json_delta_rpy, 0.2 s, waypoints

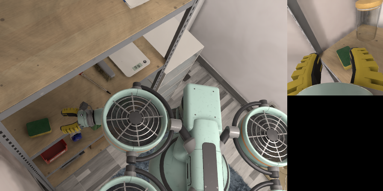R 154 532 660, -16 95 -26, 99 15 -8, 50. Camera -230 385 1739, 45 -14 -88, 6 -98 19

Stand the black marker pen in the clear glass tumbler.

{"arm": {"position": {"x": -38.1, "y": -14.6, "z": 6.5}, "rotation": {"roll": 1.5, "pitch": 1.6, "yaw": 4.1}, "grip": 0.55}}
